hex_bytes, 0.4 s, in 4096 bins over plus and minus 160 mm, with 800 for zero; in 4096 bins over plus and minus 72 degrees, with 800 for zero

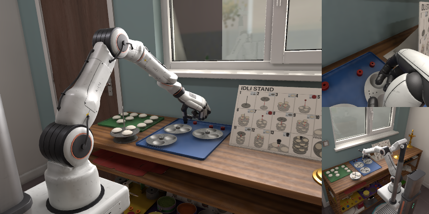R 165 414 1265, 4 94 33, 99 1 -14, 18, tips 24 39 154, 24 95 156, 9 61 105, -14 57 94, -30 55 85. Base. Camera 1312, -1 25 97, 100 6 0

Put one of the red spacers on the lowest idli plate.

88DA5B8F07D881D870DE7800800800800800800800800800800800800800800800800800800
